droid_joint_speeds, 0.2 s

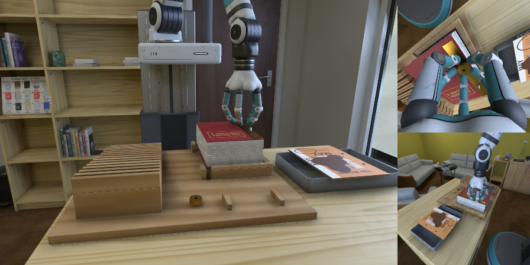R joints -30 39 116 0 25 23, 460 228 132, 0 0 -100, 99 12 0, 32, tips 0 -24 147, 23 -7 147, 14 19 146, -14 20 147, -23 -7 147. Torso joints 866. Base. Camera 1215 17 303, -96 10 -26, 10 99 -1

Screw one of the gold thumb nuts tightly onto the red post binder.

[0.01, 0.00, -0.01, 0.02, 0.01, -1.99, 0.80, 0.000, 0.000, 0.000, 0.000, 0.000, 0.000, 0.005, 0.001, 0.005, 0.000, 0.000, 0.000, 0.000, 0.000, 0.000, 0.000, 0.000, 0.000, 0.00]
